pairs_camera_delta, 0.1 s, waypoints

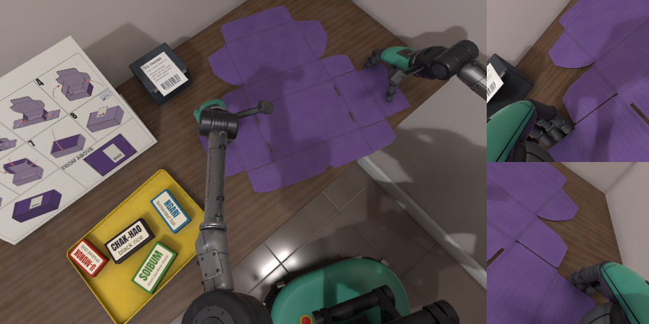R 372 -223 765, 4 33 94, -34 -88 32, 96, tips 15 -12 123, 21 106 124, 4 107 125, -13 107 122, -28 104 102. L -54 -87 733, 7 39 92, 33 86 -39, 60, tips 15 -10 124, 21 -85 126, 4 -85 126, -12 -85 122, -27 -87 109. Base. Camera 1449, -3 -31 -95

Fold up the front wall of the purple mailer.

R: position x=-3 y=-2 z=+4 rotation rx=-0.5 ry=+0.0 rz=-0.4 thumb thumb_x=+0 thumb_y=+0 thumb_z=+0 index index_x=+0 index_y=-1 index_z=+0 middle middle_x=+0 middle_y=-1 middle_z=+0 ring ring_x=+0 ring_y=+0 ring_z=+0 | L: position x=-2 y=-2 z=+5 rotation rx=-0.5 ry=-0.3 rz=-0.3 grip=-2 thumb thumb_x=+0 thumb_y=+0 thumb_z=+0 index index_x=+0 index_y=+3 index_z=+0 middle middle_x=+0 middle_y=+1 middle_z=+0 ring ring_x=+0 ring_y=+0 ring_z=+0 little little_x=-1 little_y=+1 little_z=+0 | base forward=-3 left=-1 turn_left=+0.0
